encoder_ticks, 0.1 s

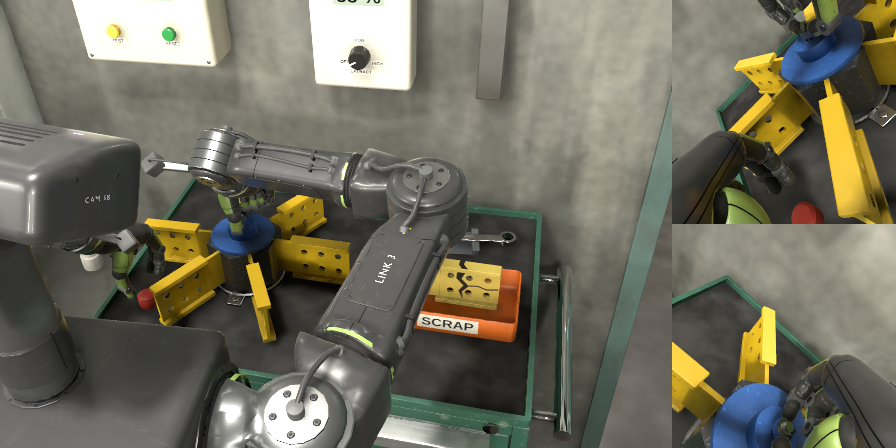R joints 99 19 -93 98 62 -80 79, 528 2 1066, 0 1 -100, 100 5 0, 5, tips 17 32 106, 18 61 108, 6 44 66, -10 41 58, -22 40 53. L joints 96 54 -98 131 56 -70 70, 433 148 1017, 1 0 -100, -97 23 -1, 43, tips 15 -18 125, 24 -76 125, 6 -76 125, -10 -40 66, -21 -39 59. Torso joints 459. Base. Camera -324 -349 1762, 77 18 -62, 18 -98 -6
3175,2265,991,3161,2753,1138,2949,5,17,32,106,18,61,108,6,44,66,-10,41,58,-22,40,53,3144,2665,930,3533,2681,1254,2849,43,15,-18,125,24,-76,125,6,-76,125,-10,-40,66,-21,-39,59,459,0,0,2048

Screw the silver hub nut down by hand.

3185,2162,980,3077,2769,953,3215,4,18,32,106,18,59,107,6,44,68,-10,41,61,-21,40,54,3146,2666,931,3533,2684,1254,2847,43,15,-17,124,24,-76,125,7,-75,125,-10,-40,66,-21,-39,59,458,0,0,2048
